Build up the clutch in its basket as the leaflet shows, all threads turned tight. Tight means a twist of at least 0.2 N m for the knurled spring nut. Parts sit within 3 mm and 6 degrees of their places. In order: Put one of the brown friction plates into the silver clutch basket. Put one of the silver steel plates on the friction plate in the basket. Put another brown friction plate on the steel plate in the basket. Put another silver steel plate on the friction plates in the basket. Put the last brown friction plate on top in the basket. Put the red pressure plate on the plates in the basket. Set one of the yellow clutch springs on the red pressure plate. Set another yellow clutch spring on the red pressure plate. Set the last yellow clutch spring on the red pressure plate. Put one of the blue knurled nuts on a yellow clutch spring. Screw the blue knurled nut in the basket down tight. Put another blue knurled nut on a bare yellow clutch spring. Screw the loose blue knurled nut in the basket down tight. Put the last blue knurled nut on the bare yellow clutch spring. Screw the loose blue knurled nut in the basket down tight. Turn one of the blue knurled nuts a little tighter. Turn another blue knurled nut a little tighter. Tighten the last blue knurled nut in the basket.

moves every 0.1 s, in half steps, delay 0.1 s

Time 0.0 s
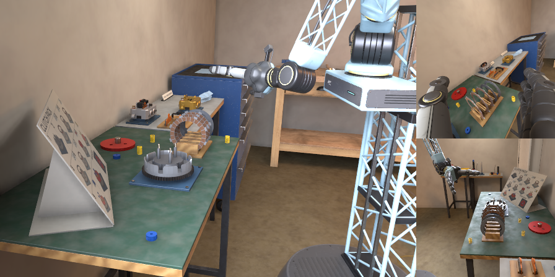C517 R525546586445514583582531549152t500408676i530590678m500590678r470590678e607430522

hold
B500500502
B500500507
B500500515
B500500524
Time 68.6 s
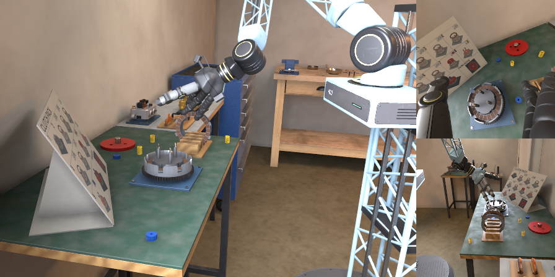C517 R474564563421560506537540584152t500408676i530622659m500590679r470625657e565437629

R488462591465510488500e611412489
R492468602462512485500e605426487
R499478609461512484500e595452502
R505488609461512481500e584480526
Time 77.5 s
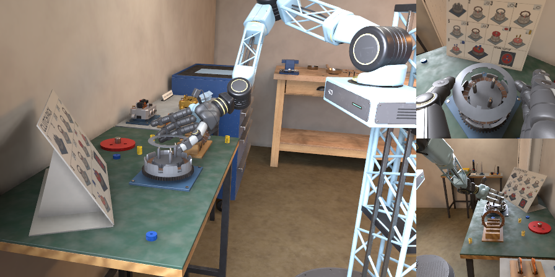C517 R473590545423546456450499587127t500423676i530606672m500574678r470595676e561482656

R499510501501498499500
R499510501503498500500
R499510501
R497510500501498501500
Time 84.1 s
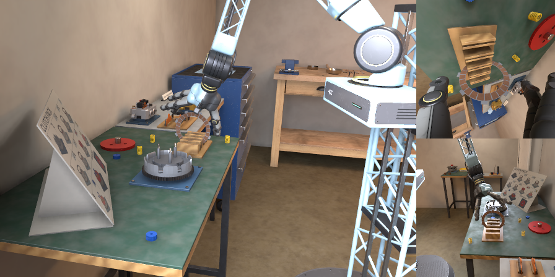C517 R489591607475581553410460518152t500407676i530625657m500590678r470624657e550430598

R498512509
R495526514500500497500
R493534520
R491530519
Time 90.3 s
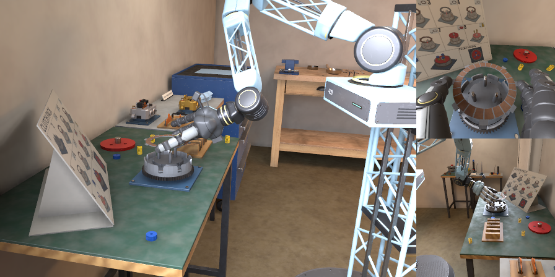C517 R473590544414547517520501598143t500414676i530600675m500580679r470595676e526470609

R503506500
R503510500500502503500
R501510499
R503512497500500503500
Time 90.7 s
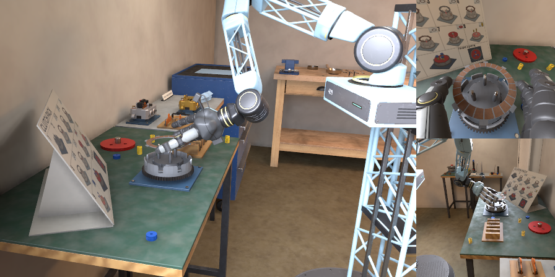C517 R473592544413546518521502598143t500414676i530600675m500580679r470595676e524473608

R504512498
R503512500
R500512500
R500512500
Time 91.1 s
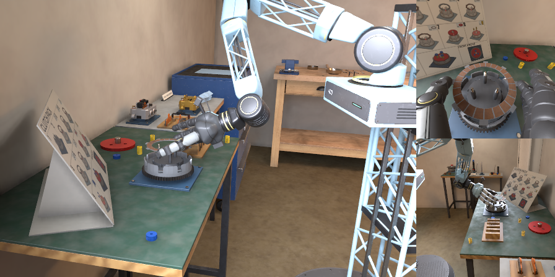C517 R473594544413546517520502598143t500414676i530600675m500580679r470595676e523475608

R500512500
R500512500
R500512500
R500510500
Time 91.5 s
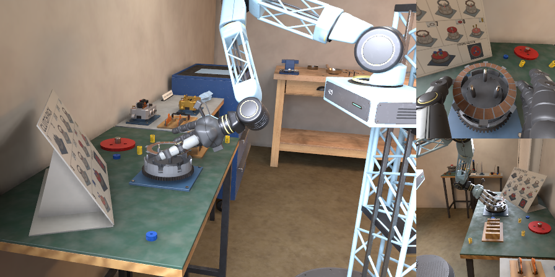C517 R473597544413546517520502598143t500414676i530600675m500580679r470595676e522478607

R500510500
R501512501
R501512501
R500512500
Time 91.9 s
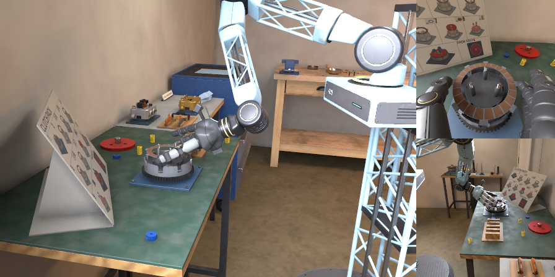C517 R473599544413546517520501598143t500414676i530600675m500580679r470595676e521480607

R501512499
R501512499
R500510500
R500510500
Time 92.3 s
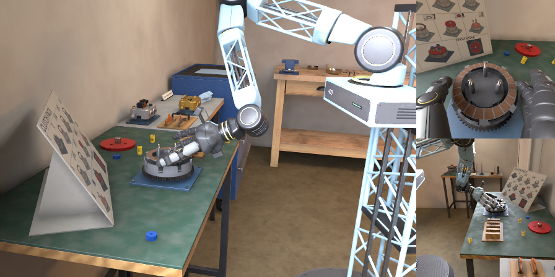C517 R473602544413546518520501598143t500414676i530600675m500580679r470595676e520483607

R500512500
R500512500
R500512500
R500512500
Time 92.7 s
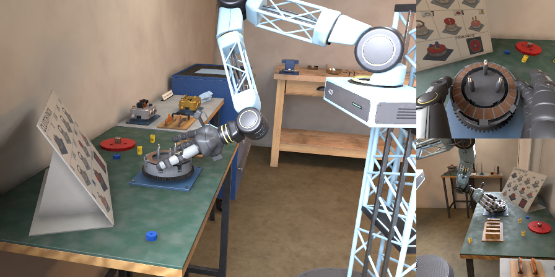C517 R473604544413546518520501598143t500414676i530600675m500580679r470595676e519485606

R500510500
R500500500
hold
Rt500517504i500499500m500476503
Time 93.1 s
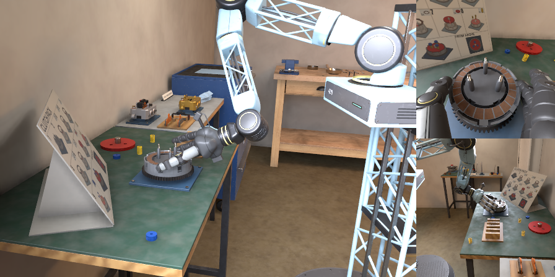C517 R473605544413546517520502598143t500414676i530600675m500580679r470595676e519485606

hold
Ri500498500
Ri500497501m500476504
Rt500515504i500497501m500478504
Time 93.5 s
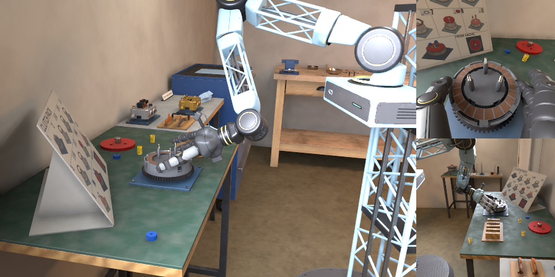C517 R473605544413546517520502598143t500415676i530597675m500581678r470595676e519485606

Rt500507502i500500501m500490502
Rt500499500i500502499m500500501
Ri500502499m500501500
Rt500499500
R501500499m500501500
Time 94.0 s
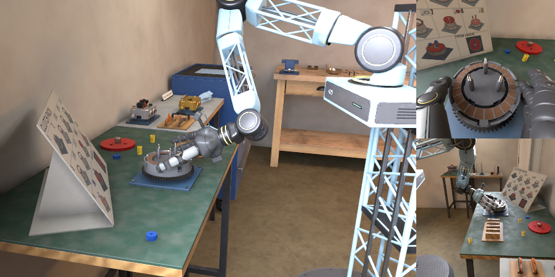C517 R473605544413546517520502598147t500413676i530598675m500583678r470595676e519485606

Rt500499500
Rt500496500i500505498m500507500r500505497
Rt500495500i500515491m500507500r500516491
Rt500497500i500516490r500517491
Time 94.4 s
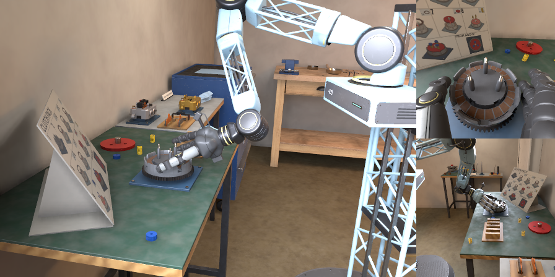C517 R473605543413546517520502598152t500409676i530601674m500588678r470597675e519485606

Rt500499500i500516489m500501500r500521487
Ri500513490r500515489
Ri500509493r500510492
Ri500506495r500505495
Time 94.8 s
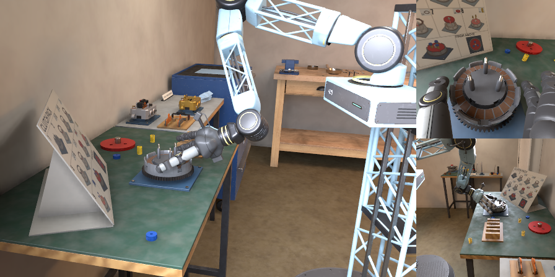C517 R473605543413546517520501598152t500407676i530620661m500591678r470620661e519485606

Rr500503497
R500498500t500501500m500499500
R510478498t500504500i500501499m500496500
R524452497t500507500m500492500
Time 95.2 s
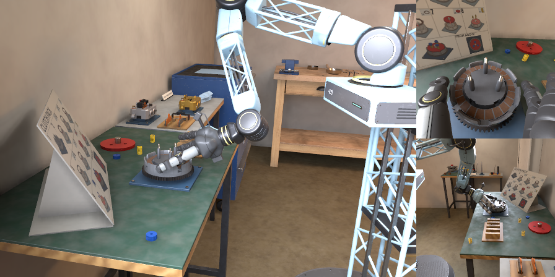C517 R473604543413546517520501598152t500408676i530624657m500590678r470624657e519484606

R529424504500500497500t500509500m500490500
R524410516500500492500t500510500m500490500
R507410541498500487500t500510500m500490500
R484422566498498485500t500508500m500490500e600374559
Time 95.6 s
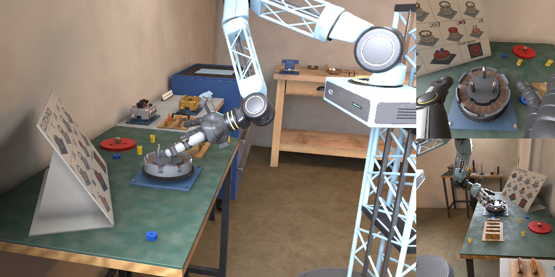C517 R479589545415549517520501598134t500419676i530625657m500577678r470624657e529464611

R462438587498498482500t500506499m500490499e611384564
R449458596497498479500t500506499m500489500e607404555
R441474600496498480500t500507499m500489500e593426543
R434486602498498482500t500508500m500489500e574446531
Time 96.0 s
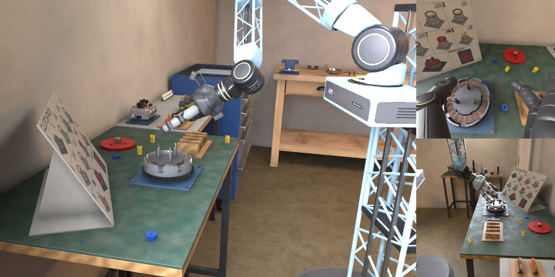C517 R471578563421560515520500598113t500427676i530625657m500564678r470624657e550444622

R431494602498498482500t500508500m500489500e555462520
R431502599498498482500t500509500m500489500e536476511
R429510595498500482500t500509500m500488500e516488503
R427518593496500483500t500509500m500488500e498496493
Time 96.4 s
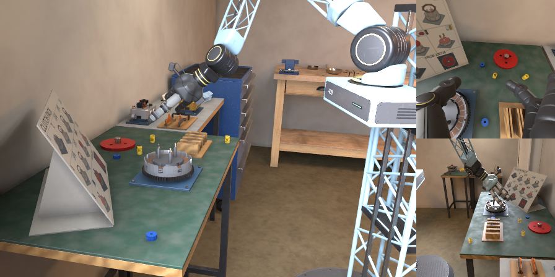C517 R456578583429569513518500598091t500436676i530625657m500551678r470624657e558439625

R423526589496500483500t500509500m500488500e481504483
R423534587498498485500t500509500m500489500
R425542578498498485500t500509500m500489500
R430548566499500486500t500510500m500495500
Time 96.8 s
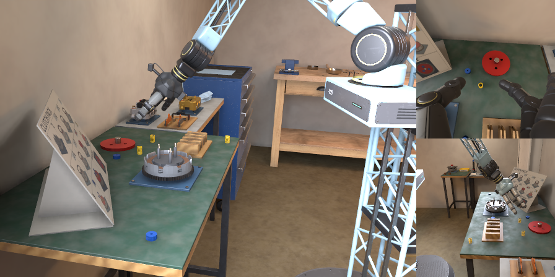C517 R441584602438577511518501598067t500446676i530625657m500537678r470624657e552442620

R435550552499500489500t500511500m500495500
R443554537501500490500t500512500m500497500
R452554530501500493500t500512500
R463548515t500508500m500499500
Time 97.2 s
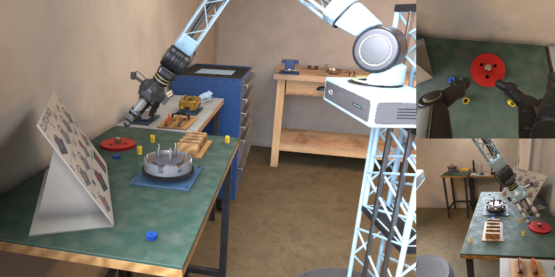C517 R427595612444582509517501599049t500459676i530625657m500531678r470624657e538448607

R475538507t500503499i500498502m500493498r500499502
R490520502t500502500i500501500m500499500r500501500
R497506500t500504500
Rt500505499i500499501m500496499r500498501
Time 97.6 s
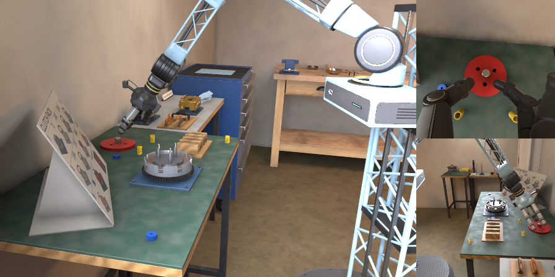C517 R423601613445583509517500599040t500464676i530625657m500527677r470625657e534453606

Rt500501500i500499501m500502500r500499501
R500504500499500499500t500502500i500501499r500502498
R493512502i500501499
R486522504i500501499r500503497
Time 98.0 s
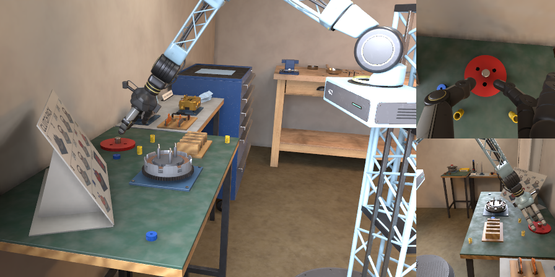C517 R423601613445583509517500599038t500467676i530624658m500529677r470623659e533454605

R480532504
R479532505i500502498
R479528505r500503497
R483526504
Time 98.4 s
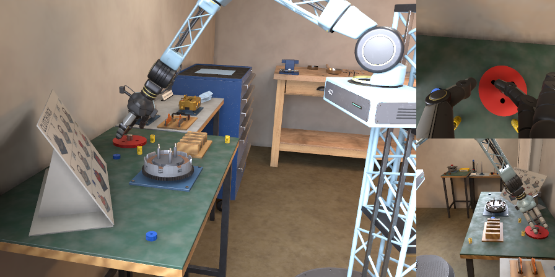C517 R419608615445583509517501599038t500468676i530623659m500529678r470622659e528460604

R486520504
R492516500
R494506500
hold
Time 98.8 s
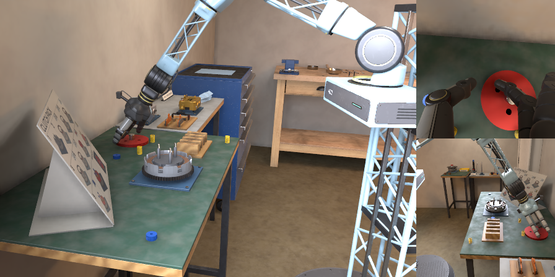C517 R416612615445583509517501599038t500468676i530623659m500529678r470622659e526463603

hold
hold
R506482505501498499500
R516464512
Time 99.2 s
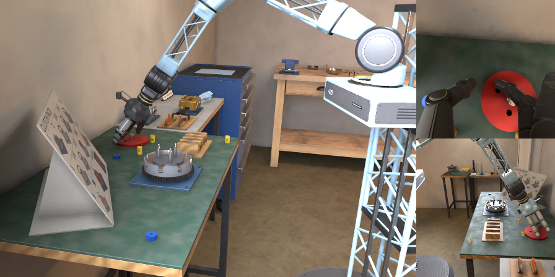C517 R416612615445583509517500599038t500468676i530623659m500529678r470622659e527462602

R533458524
R552472538500500500500
R558488549
R554500545499498501500
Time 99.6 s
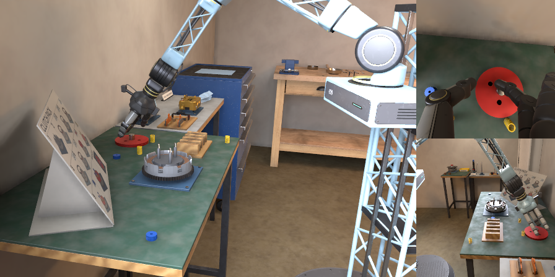C517 R424605621445583509516499599038t500468676i530623659m500530678r470622659e535456612

R529518534
R506532527
R489536512
R486526504
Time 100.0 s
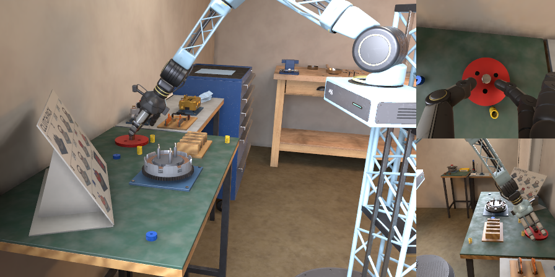C517 R429609628445583509515500599038t500468676i530623659m500530678r470622659e539461623

R490514502500500500500
hold
hold
hold
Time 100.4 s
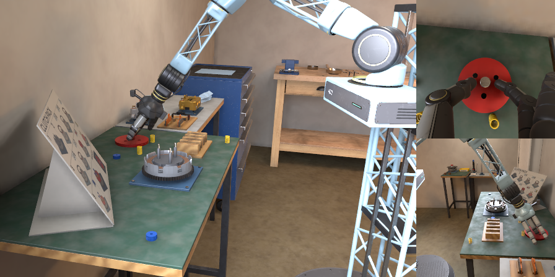C517 R427612628445583508515500599038t500468676i530623659m500530678r470622659e537463622

Rt500501500i500502498m500499500r500503497
Rt500505500m500496500
Rt500508500m500492500
Rt500511500m500490500r500503497
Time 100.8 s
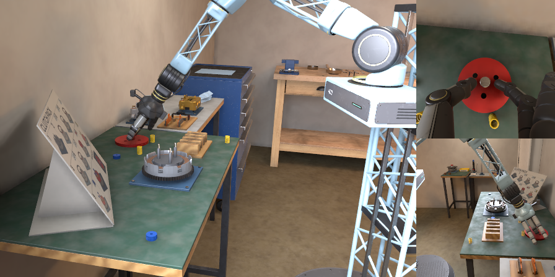C517 R427612628445583508515500599033t500471676i530622660m500527678r470622660e537463622

Rt500507500
Rt500504499i500502498m500494499r500502498
Rt500508497i500499501m500487495r500499500
Rt500514494i500495504m500478490r500496503
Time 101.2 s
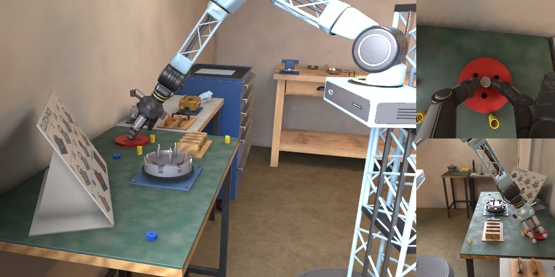C517 R427612628445583509515500599019t500477676i530621660m500520678r470620661e537463622

R500494500t500515494i500492506m500478490r500494505
R501466499501498499500t500517494i500491506m500477490r500495504
R503434497501494499500t500516494i500492506r500496503
R506404484503488497500i500492505
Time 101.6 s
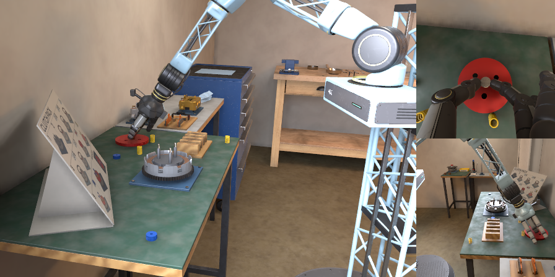C517 R427608628445583508514500599016t500479675i530612667m500519677r470612668e537457616

R517394472504480496500i500492505m500476490r500497502
R524394452504474496500
R536406438503472494500i500494503
R542420425501472493500e533426424
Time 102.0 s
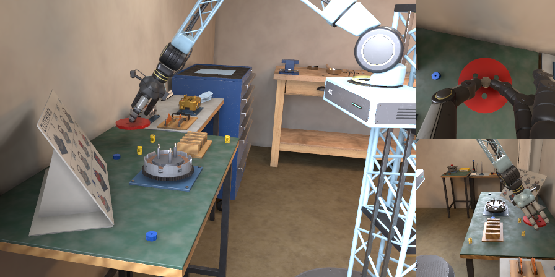C517 R431587621446584502499497600016t500479675i530604672m500519677r470608670e541438598

R546432415500472494500i500495502r500499501e536432436
R550440408498472496500i500495502e540440450
R553446408498472496500e543446461
R553454405497470495500i500496502e543452466
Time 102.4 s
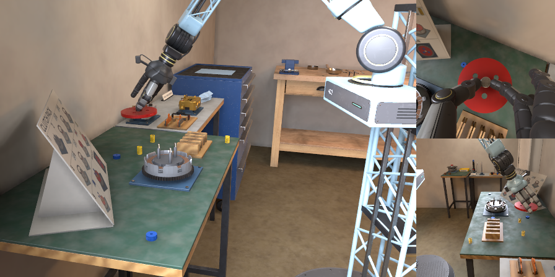C517 R440574604449586492480498598016t500479675i530597675m500519677r470607671e550425588

R554462401496470496500e542458471
R555468399496470496500e540462476
R555472399496472499500e539466481
R554478398496470499500e533472487
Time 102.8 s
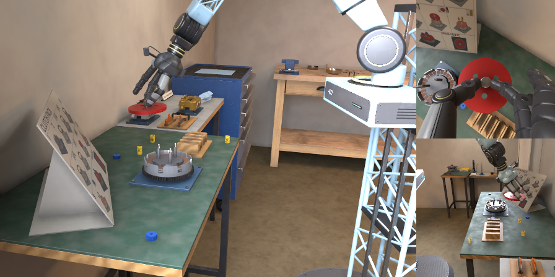C517 R451566583454586480460500592016t500479675i530594677m500519677r470606672e558417583

R555486396496470499500
R555496399494468500500
R555508399494466500500
R550526408495466503500
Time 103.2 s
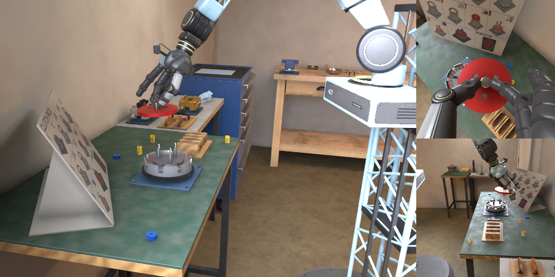C517 R463564562459586469442502581016t500479675i530594677m500519677r470606672e563414583

R543544418496468504500
R532558443496472504500
R521566465497476503500
R509562484499484504500
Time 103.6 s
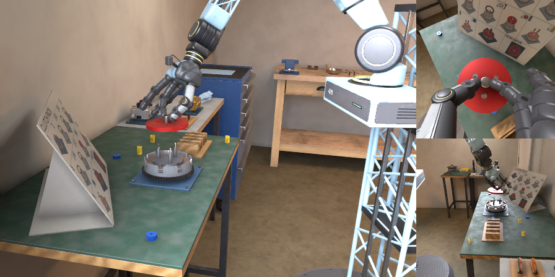C517 R471574547464584459426501567016t500479675i530594677m500519677r470606672e558421593

R504548493500492503500
R503526500499496501500
R501508501
hold
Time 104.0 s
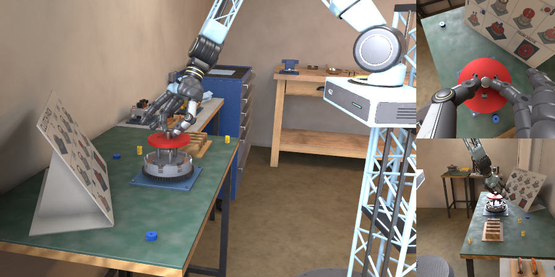C517 R472582546465583457422500562016t500479675i530594677m500519677r470606672e554427601

hold
hold
R500504497500502500500
R498508496500504503500
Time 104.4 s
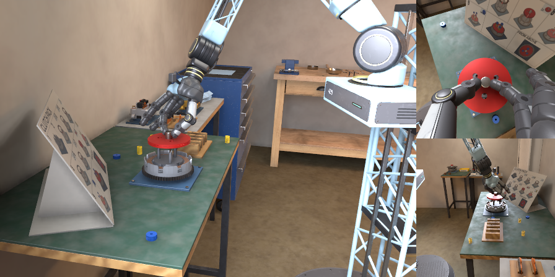C517 R472582546465583456422500562016t500479675i530594677m500519677r470606672e554428601

R498510496500504503500
R499508499
R500508497
R500510497
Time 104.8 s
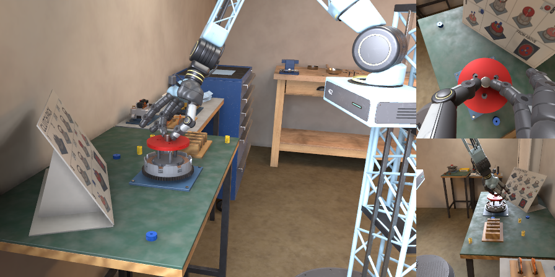C517 R471585545463583457423499564016t500479675i530594677m500519677r470606672e553431607

R501510501
R501510501
R501512499
R500512500
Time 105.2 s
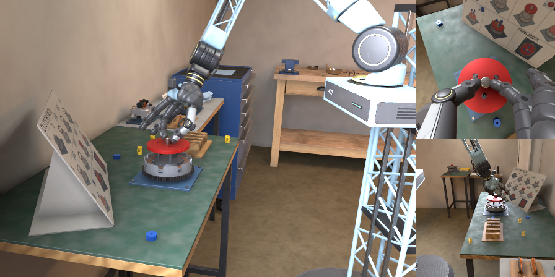C517 R471587545464583457423499564016t500479675i530594677m500519677r470606672e552434610

R499510501
R500508500
R501510499
R501510501
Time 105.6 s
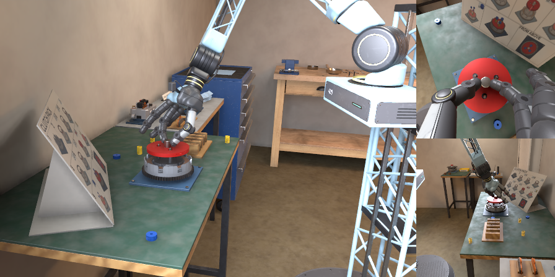C517 R471590545464583457423499564016t500479675i530594677m500519677r470606672e551438613

R500510503
R500510500
R500512497
R500510500
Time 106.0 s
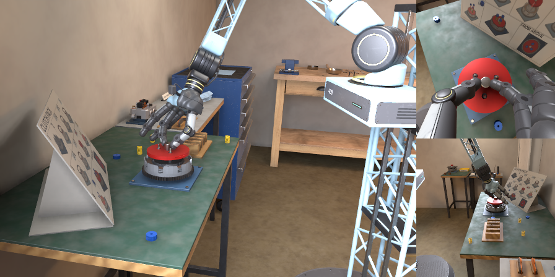C517 R471592545464583457423499564016t500479675i530594677m500519677r470606672e550441617

R501510501
R500510500
R500512500
R500510500
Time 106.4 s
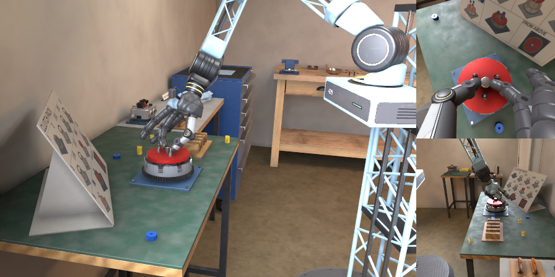C517 R471595545464583457423499564016t500479675i530594677m500519677r470606672e549444620

R501510499
R501510499
R500512500
R500512500
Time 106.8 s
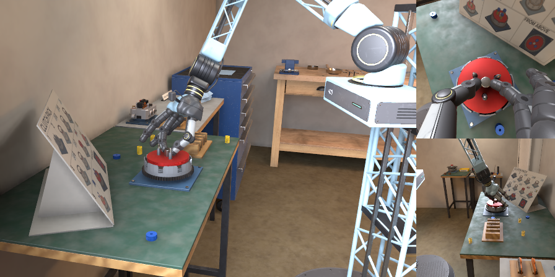C517 R471597545464583457423499564016t500479675i530594677m500519677r470606672e548448623

R500512500
R501510499e503532535
R500498500e500500500
Re498492490
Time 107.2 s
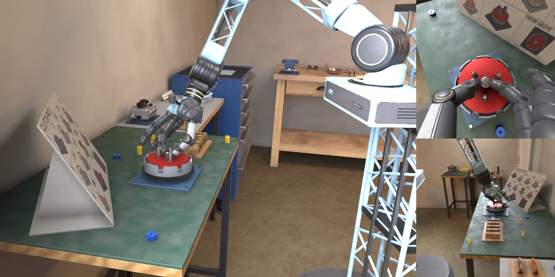C517 R471599545463583457423499564016t500480675i530594677m500519677r470606672e548451626

Re498494493
Re500502500
Re500500497
Re500498497
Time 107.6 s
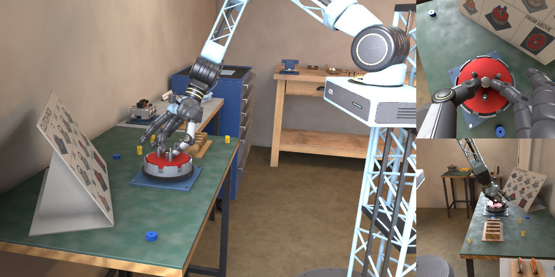C517 R471598545463583457423499564016t500479675i530594677m500519677r470606672e548450625

Re500498497
Re499500499
Rt500510496m500482493
Rt500503499m500495498r500501500
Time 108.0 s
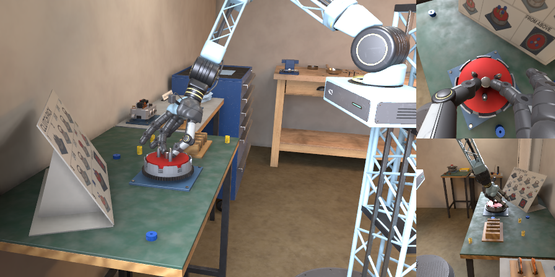C517 R471598545463583457423499564016t500479675i530594677m500519677r470606672e548450625

Rt500499500m500501500
hold
Rt500499500r500500501
Rt500498500m500500499r500498502
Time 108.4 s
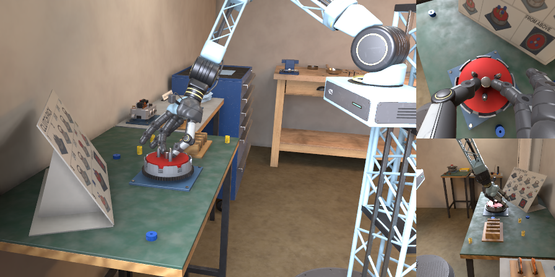C517 R471598545463583457423499564020t500478675i530594677m500521678r470606671e548450625

Rt500496500m500502500r500499501
Rt500491500i500511494m500506500r500508495
Rt500490501i500517491m500507501
Rt500489501i500520488m500505500r500514490
